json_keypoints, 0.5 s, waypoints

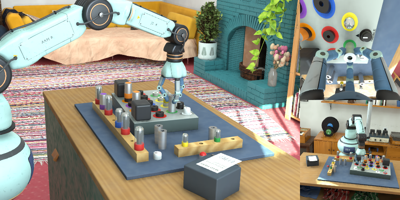R 651 143 113, -1 1 -100, 82 -57 -2, 21, tips 0 -19 145, 16 10 145, -15 8 145. Base. Camera -61 -1370 646, 36 88 -31, 93 -37 1
{"arm": {"points": [652.2, 141.6, 232.7, 634.2, 154.9, 113.0, 667.8, 131.4, 112.4], "thumb": [0.0, -19.4, 145.0], "index": [16.4, 9.7, 145.1], "middle": [-14.9, 8.3, 145.5]}, "base": [0.0, 0.0, 0.000]}

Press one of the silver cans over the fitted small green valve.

{"arm": {"points": [652.0, 141.8, 219.6, 635.3, 154.4, 99.9, 666.6, 132.4, 99.3], "thumb": [0.0, 9.3, 127.2], "index": [-17.4, -10.6, 117.4], "middle": [19.2, -11.8, 118.3]}, "base": [-0.1, 0.2, 0.000]}
